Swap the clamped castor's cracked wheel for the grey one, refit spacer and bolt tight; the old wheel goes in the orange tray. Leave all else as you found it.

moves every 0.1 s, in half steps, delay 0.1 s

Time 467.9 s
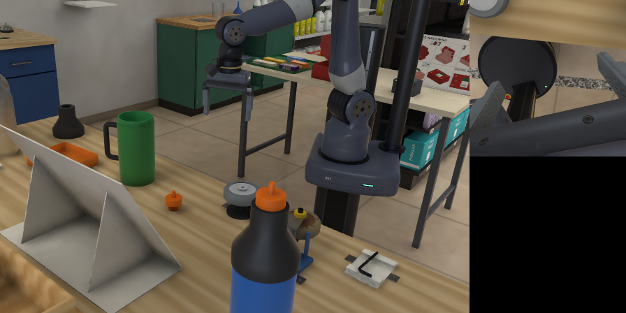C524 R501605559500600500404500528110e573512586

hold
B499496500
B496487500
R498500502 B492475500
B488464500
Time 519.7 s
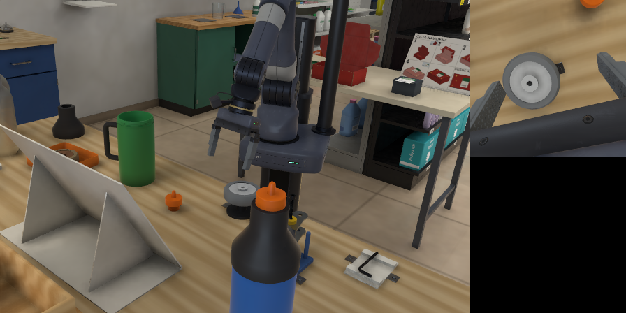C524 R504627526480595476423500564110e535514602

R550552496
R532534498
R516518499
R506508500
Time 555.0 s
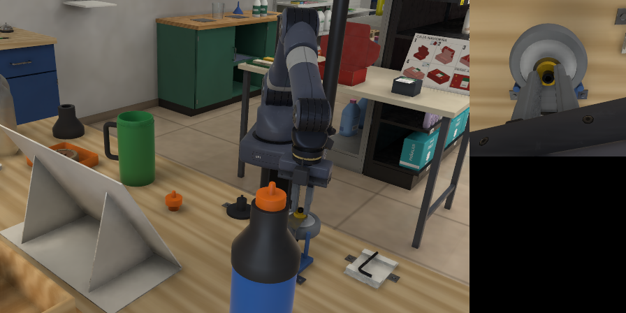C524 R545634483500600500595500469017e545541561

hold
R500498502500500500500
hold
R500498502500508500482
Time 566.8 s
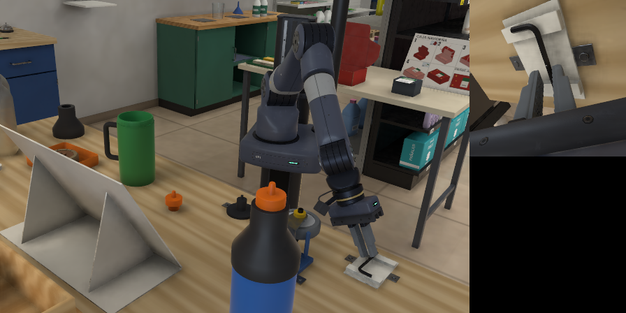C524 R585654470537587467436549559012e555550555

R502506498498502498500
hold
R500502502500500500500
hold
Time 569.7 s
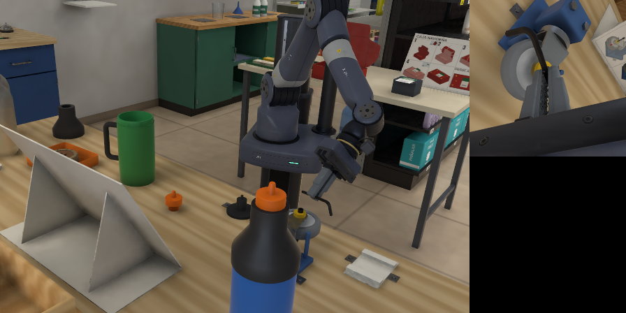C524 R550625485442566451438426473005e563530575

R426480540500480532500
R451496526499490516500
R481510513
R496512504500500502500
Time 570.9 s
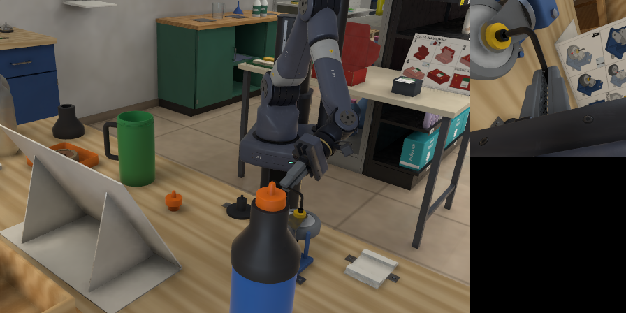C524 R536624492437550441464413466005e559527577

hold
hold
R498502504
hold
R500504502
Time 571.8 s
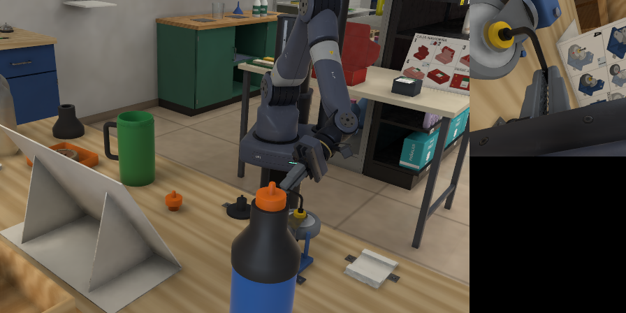C524 R536625493437550441463413466005e559528576

hold
hold
R498502500
R498504500500502498500
R502502506500512498500
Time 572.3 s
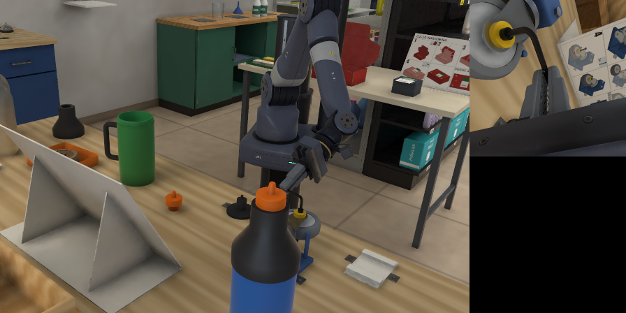C524 R536626492437550441463414466005e559528576

R508500510500522500500
R513498511500528500500
R515498513500530500500
R519498513500532498500
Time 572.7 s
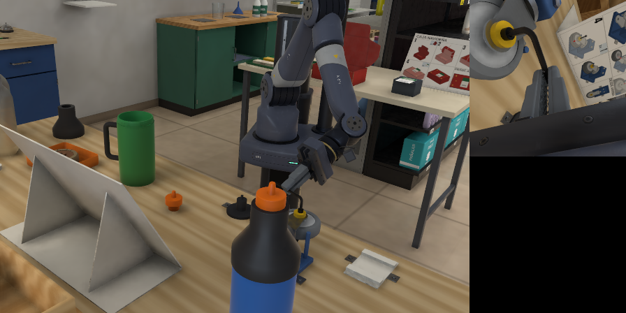C524 R537626494429550451459414471005e562531574

R521498513500532498500
R523498513498532498500
R523498511498532498500
R525498511500532498500
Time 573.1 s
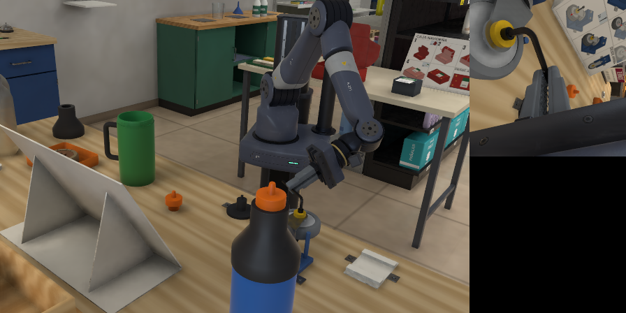C524 R540626495419550469453413482005e567536569

R528498509500532498500
R530498507498532498500
R530496507498528498500
R524496505498518498500
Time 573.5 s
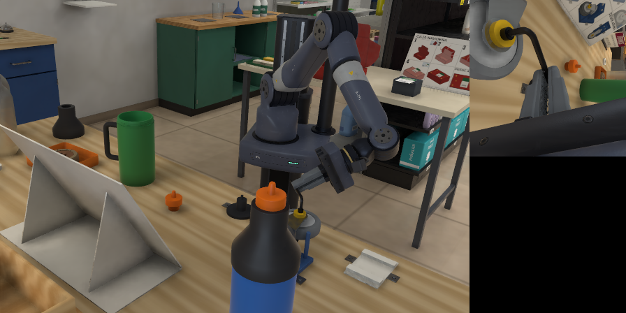C524 R543626496414550490451413494005e570543564

hold
hold
hold
R510498502498492498500
R502498502498484498500
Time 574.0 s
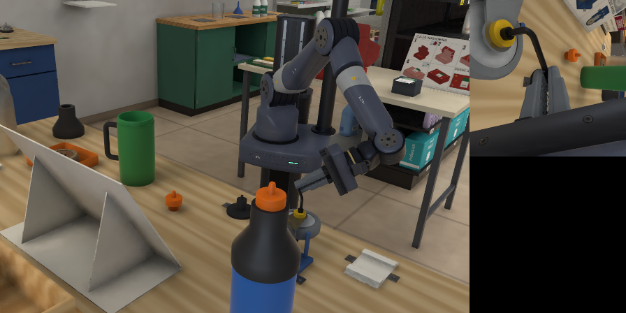C524 R544626497413549497451413498005e571546562

R494498500498482496500
R490496500500482498500
R492492500
R496484500500496500500
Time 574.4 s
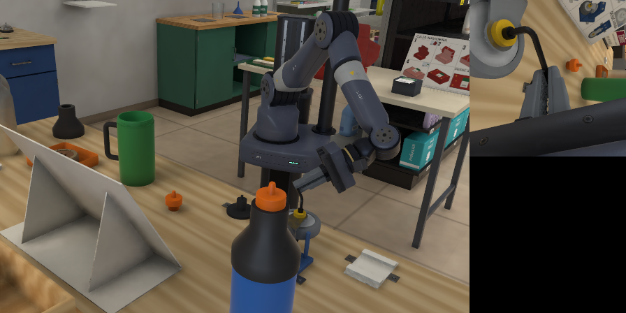C524 R543626496415550487450413492005e570542565

R500478500500498498500
R504476498498500494500
R523492487495508480500
R545510474490516466500
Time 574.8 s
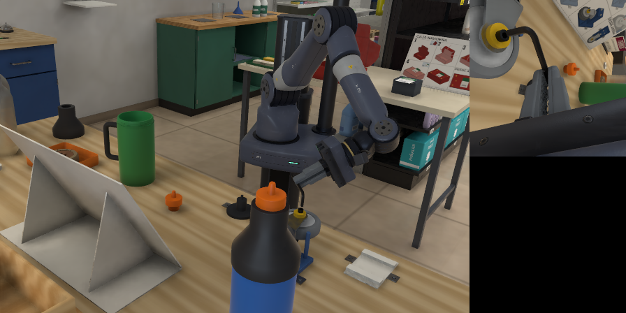C524 R543622496416552485449414492005e569539567

R556520467486522455500
R556522467485524447500
R549520472483524445500
R539516478483526445500
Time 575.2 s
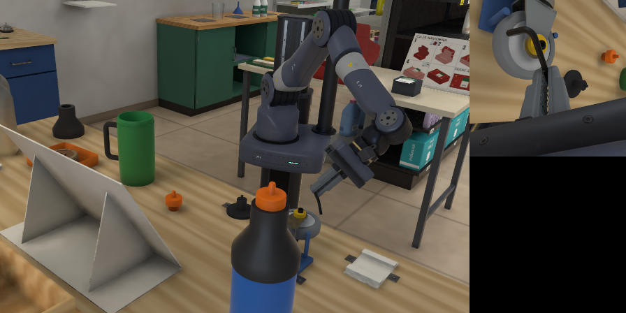C524 R555626489434574491425434508005e568541565

R535512482483526443500
R531510484483526443500
R529510487483524443500
R529508487483524443500
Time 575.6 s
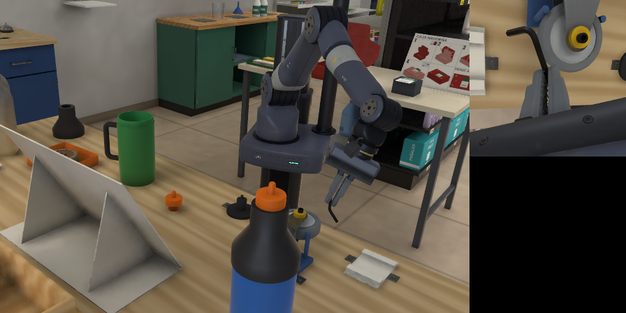C524 R563629484467594490409471531005e562539565

R529506487483526443500
R531508484483526445500
R535516480485524445500
R541528474485524447500
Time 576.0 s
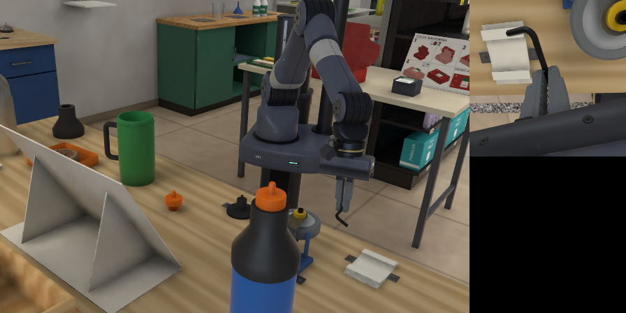C524 R570632481505598480414514548005e555535567

R546550468488520457500
R552570463490514468500
R548574466493510478500
R541568472493508484500
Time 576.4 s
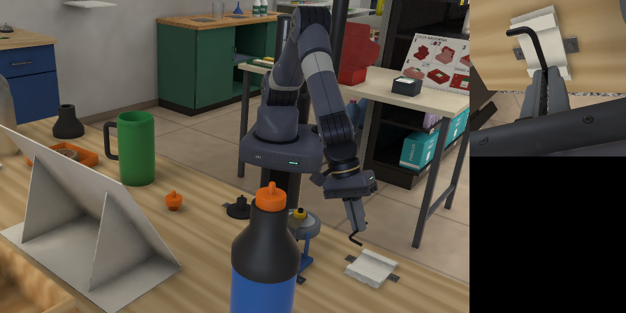C524 R580642473531590470431544557005e553541561

R523554485496504490500
R508542498
R500526502
R498516502
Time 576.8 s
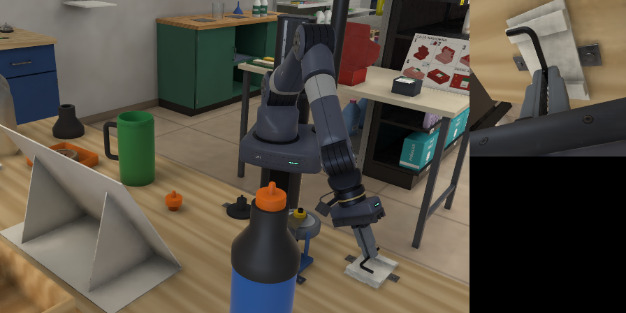C524 R586654469537586466436550558005e555550554

hold
R498502504
hold
hold
R500502504502500500510
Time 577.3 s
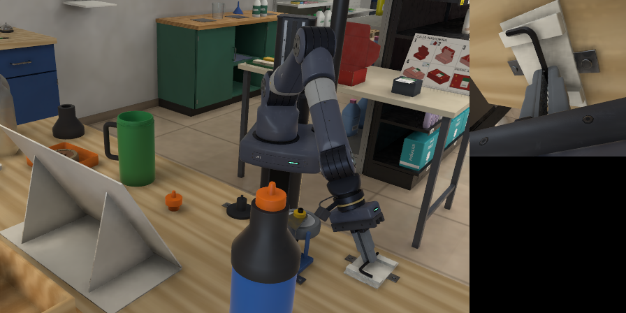C524 R586656469537586465436551558005e555551554

R500502504502500500507
hold
hold
hold
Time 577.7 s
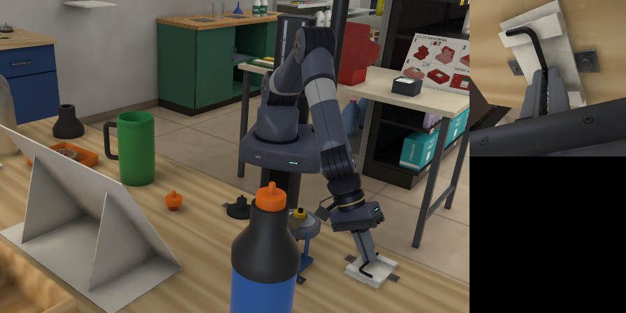C524 R586656469537586465436550558005e555551554

hold
R494494506
R491482510
R492466508
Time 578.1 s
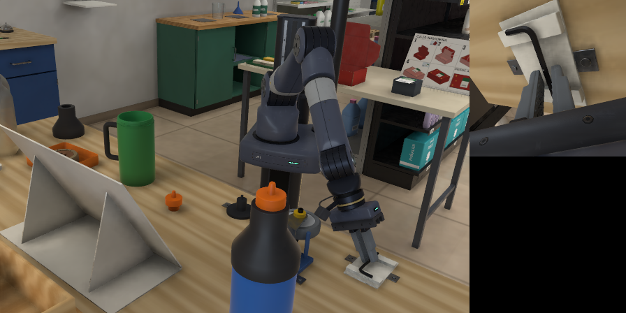C524 R586656469537587466436550558012e555551554

R496456506
R498462504
R498480502
hold
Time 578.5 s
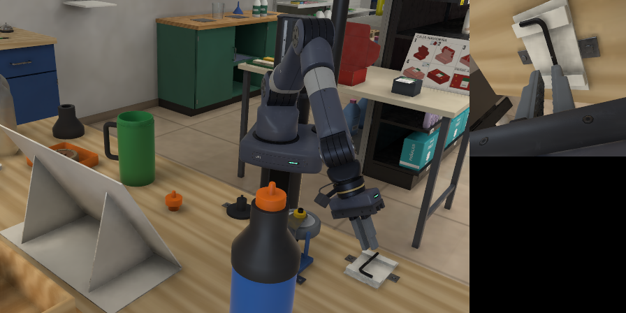C524 R585648470537587466436550558012e554546557

R498498502
hold
R498486506504500504540
R495466512511500511540
R493448520517500519540
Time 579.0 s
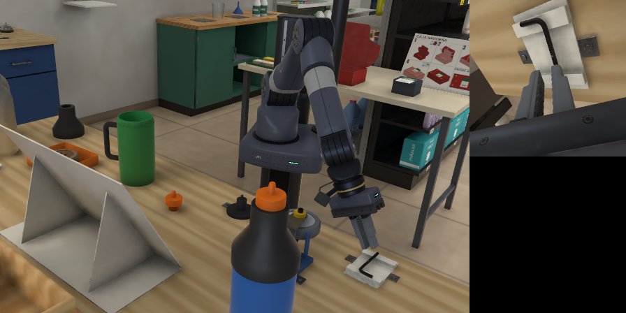C524 R585647470536587467436549559015e554546557

R491438522521500523540
R489436525523500525540
R487436525521502525540
R489434525521500525540
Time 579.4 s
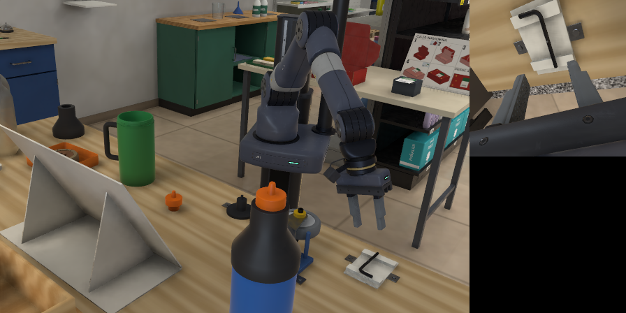C524 R583635474522596481429529565051e557542561

R489436523523500525540
R491446520519500521540
R495464516513500513500
R494478510508500508500
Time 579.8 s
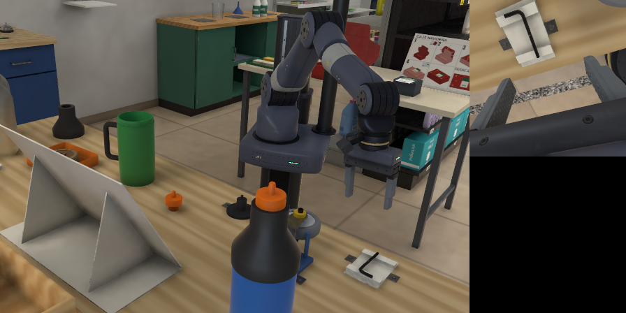C524 R581622479504600496427506568087e560542561

R496488506
R498494504502500502500
hold
hold
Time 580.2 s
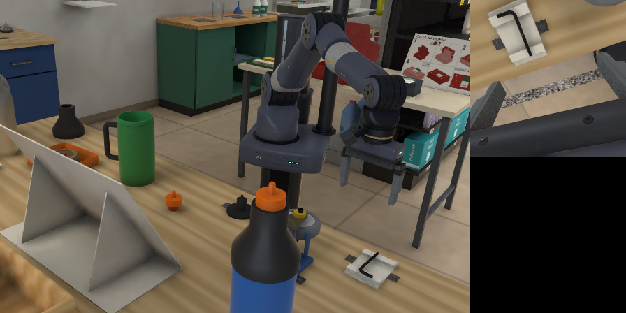C524 R581619480500600500427500568109e561543561

R500498502
hold
hold
hold
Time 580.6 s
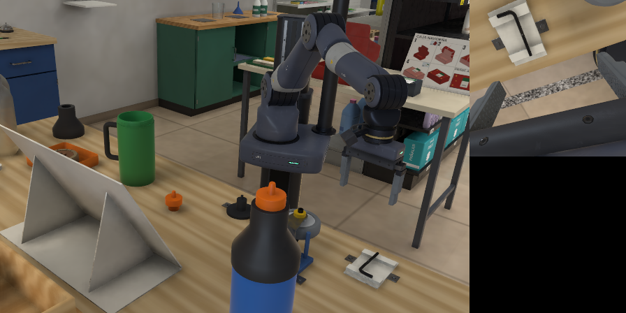C524 R581619480500600500427500568109e561543561

hold
hold
hold
hold
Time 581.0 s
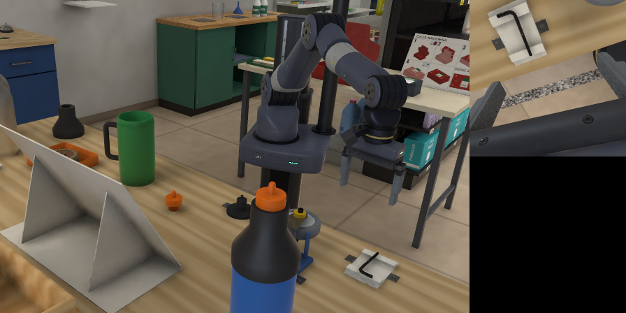C524 R581619480500600500427500568109e561543561

done
